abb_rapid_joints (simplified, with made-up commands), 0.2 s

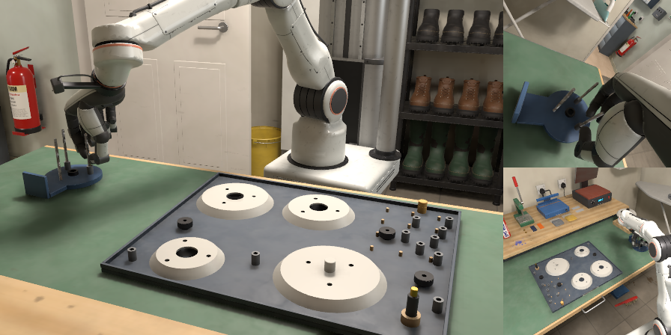R joints 15 28 81 -67 94 77, 611 -294 865, -2 -1 -100, -35 -94 2, 9, tips 24 45 154, 25 89 157, 9 61 105, -14 57 94, -31 56 85. Torso joints 337. Base. Camera 1359 528 1263, -81 -46 -36, -50 87 0
MoveAbsJ [15.2,28.2,80.7,-67.1,94.5,76.9], v10, fine, tool0;
g_MoveTo 9.2;
Set_thumb [24.1,44.6,154.5];
Set_index [24.9,89.0,156.6];
Set_middle [8.7,61.2,104.9];
Set_ring [-14.2,56.8,93.8];
Set_little [-30.5,55.6,84.9];
Set_torso [337.0];
Set_base [0.0,0.0,0.0];

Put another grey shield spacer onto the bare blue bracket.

MoveAbsJ [15.2,28.2,80.8,-67.1,94.5,76.9], v200, fine, tool0;
g_MoveTo 9.4;
Set_thumb [24.2,43.9,154.5];
Set_index [24.8,88.0,156.4];
Set_middle [8.3,61.8,104.4];
Set_ring [-14.3,57.2,93.5];
Set_little [-30.2,55.7,85.0];
Set_torso [362.3];
